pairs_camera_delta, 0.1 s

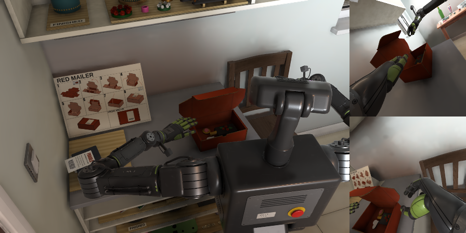R 427 -117 1351, -82 53 21, -23 -64 73, 30, tips 15 24 124, 24 69 125, 6 69 125, -10 40 66, -21 39 60. L 39 109 1305, 40 44 80, -62 78 -12, 29, tips 56 -104 74, 27 -143 97, 4 -153 102, -17 -145 97, -40 -124 84. Base. Camera 1794, -3 -75 -66

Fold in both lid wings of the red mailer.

R: position x=+0 y=+0 z=-1 grip=-1 thumb thumb_x=+0 thumb_y=+0 thumb_z=+0 index index_x=+0 index_y=+0 index_z=+0 middle middle_x=+0 middle_y=+0 middle_z=+0 ring ring_x=+0 ring_y=+0 ring_z=+0 little little_x=+0 little_y=+0 little_z=+0 | L: position x=-15 y=-12 z=-15 rotation rx=-4.3 ry=+0.4 rz=-8.2 grip=-1 thumb thumb_x=+0 thumb_y=+0 thumb_z=+0 index index_x=+0 index_y=+0 index_z=+0 middle middle_x=+0 middle_y=+0 middle_z=+0 ring ring_x=+0 ring_y=+0 ring_z=+0 little little_x=+0 little_y=+0 little_z=+1 | base forward=+0 left=+0 turn_left=+0.0
